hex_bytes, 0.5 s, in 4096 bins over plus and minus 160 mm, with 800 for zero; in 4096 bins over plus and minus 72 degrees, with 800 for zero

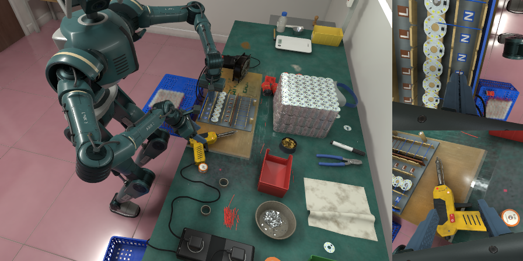R 23 767 693, 60 78 20, 31 1 -95, 62. L 80 824 969, 0 100 0, -94 0 35, 0. Base. Camera 868, 1 73 68, 100 -1 0

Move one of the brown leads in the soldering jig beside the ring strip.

8008008008008008006E88056C37C681C821528F98800800800
